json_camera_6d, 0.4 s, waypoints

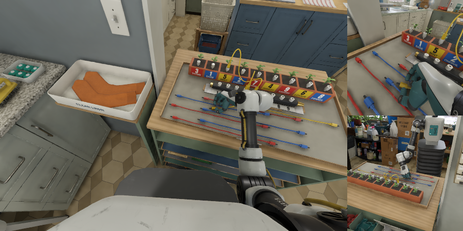R 206 -40 735, -48 53 70, -5 -81 58, 10, tips 18 29 107, 18 65 107, 6 43 74, -10 40 66, -21 39 59. Base. Head 3 57. Camera 631, 0 -53 -85
{"arm": {"position": [0.206, -0.040, 0.735], "rotation": [-0.878, -0.241, -0.414, -0.050, -0.814, 0.579], "gripper": 0.010, "thumb": [0.018, 0.029, 0.107], "index": [0.018, 0.065, 0.107], "middle": [0.006, 0.043, 0.074], "ring": [-0.010, 0.040, 0.066], "little": [-0.021, 0.039, 0.059]}, "base": [0.000, 0.000, 0.000], "head": [0.057, 0.994]}

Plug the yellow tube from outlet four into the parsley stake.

{"arm": {"position": [0.205, -0.031, 0.749], "rotation": [-0.878, -0.235, -0.416, -0.056, -0.815, 0.577], "gripper": 0.011, "thumb": [0.018, 0.028, 0.107], "index": [0.018, 0.065, 0.107], "middle": [0.006, 0.044, 0.073], "ring": [-0.010, 0.041, 0.066], "little": [-0.021, 0.039, 0.059]}, "base": [0.000, 0.000, 0.000], "head": [0.057, 0.994]}
